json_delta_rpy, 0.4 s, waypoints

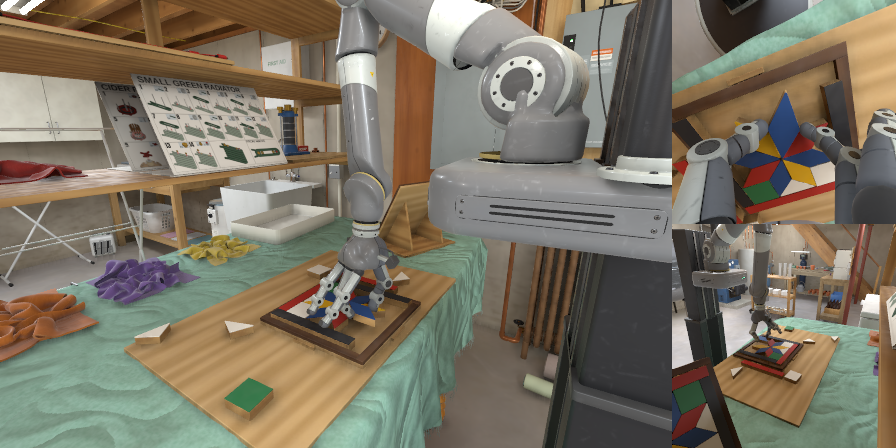R 355 -44 866, 2 5 -100, 47 88 5, 42, tips 0 -34 176, 30 117 164, 0 32 178, -30 115 164. Base. Camera 37 599 1259, 50 -83 -26, -86 -51 -2

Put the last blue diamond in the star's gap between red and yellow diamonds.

{"arm": {"position": {"x": 0.1, "y": 0.1, "z": -4.2}, "rotation": {"roll": 0.0, "pitch": -0.1, "yaw": -0.1}, "grip": 0.25, "thumb": {"thumb_x": 0.0, "thumb_y": 1.1, "thumb_z": -0.2}, "index": {"index_x": 0.0, "index_y": 2.7, "index_z": -3.1}, "middle": {"middle_x": 0.0, "middle_y": -2.5, "middle_z": -0.6}, "ring": {"ring_x": 0.0, "ring_y": 0.1, "ring_z": -0.1}}, "base": {"forward": -0.2, "left": 0.0, "turn_left": 0.0}}
